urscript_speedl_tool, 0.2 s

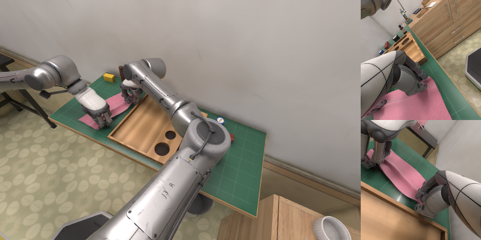R -171 556 535, -1 100 0, -90 -1 44, 15, tips 16 35 134, 26 66 136, 7 66 136, -11 44 71. L -273 555 401, 1 100 -1, -90 1 44, 5, tips 17 -40 134, 26 -60 136, 6 -62 135, -11 -43 70. Base. Camera 574, 7 78 62, 100 -9 0

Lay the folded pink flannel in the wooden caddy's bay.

speedl(in_tool([0.001, 0.001, 0.002, 0.00, 0.00, 0.00]), a=5) # right
rq_move(241) # right
set_thumb([0.005, 0.027, 0.001]) # right
set_index([-0.001, -0.028, 0.001]) # right
set_middle([0.000, -0.022, -0.002]) # right
set_ring([0.000, 0.000, 0.000]) # right
speedl(in_tool([-0.001, -0.001, 0.002, 0.00, 0.00, 0.00]), a=5) # left
rq_move(255) # left
set_thumb([0.008, -0.074, -0.025]) # left
set_index([-0.008, 0.039, -0.010]) # left
set_middle([0.001, 0.035, -0.010]) # left
set_ring([0.000, -0.003, -0.005]) # left
set_base([0.000, 0.000, 0.00])
